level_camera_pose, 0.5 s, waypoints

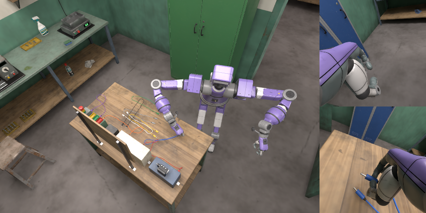R 59 1539 805, 10 99 7, 59 0 -81, 0, tips 18 36 105, 19 56 107, 7 45 63, -10 42 56. L 623 1485 608, -24 97 -4, -18 0 98, 11, tips 17 -28 106, 18 -66 108, 7 -43 74, -10 -40 66. Base. Camera 2427, -6 81 58, 100 8 0
R515885451510599507559500419000t500500500i500500500m500500500r500500500 L656871402476597496482500598011t500500500i500500500m500500500r500500500 B500500500

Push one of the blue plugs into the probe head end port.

Rt503518490i504482488r500499500 Lt500501500m500499499 B500499535
